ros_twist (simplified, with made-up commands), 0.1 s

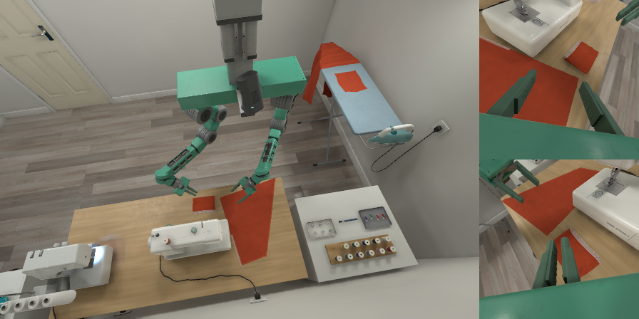R 331 -350 150, 40 71 -58, 87 -49 0, 10. L 376 -109 120, 29 -76 -59, -93 -37 1, 80. Base. Camera 784 -97 1377, -47 4 -88, 16 99 -4

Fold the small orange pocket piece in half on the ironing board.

right_twist: {linear: {x: 0.032, y: 0.164, z: 0.160}, angular: {x: 0.00, y: -0.04, z: 0.30}}
right_gripper: {position: 0.050}
left_twist: {linear: {x: 0.058, y: 0.169, z: 0.142}, angular: {x: -0.02, y: -0.02, z: -0.21}}
left_gripper: {position: 0.060}
cmd_vel: {linear: {x: 0.000, y: 0.000}, angular: {z: 0.00}}
